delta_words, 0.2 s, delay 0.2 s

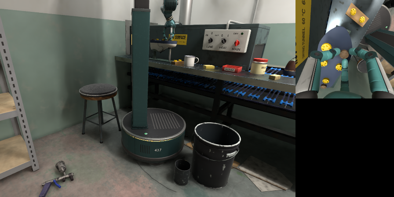R 191 26 1586, -1 100 0, -77 -1 -64, 28, tips 0 -23 152, 19 11 152, -20 11 151. Base. Camera 910, 1 35 94, 100 -3 0

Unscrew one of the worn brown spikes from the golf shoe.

R down 1 away 1 cw 56 close 4t500503501i498499501m502499501 B500500500
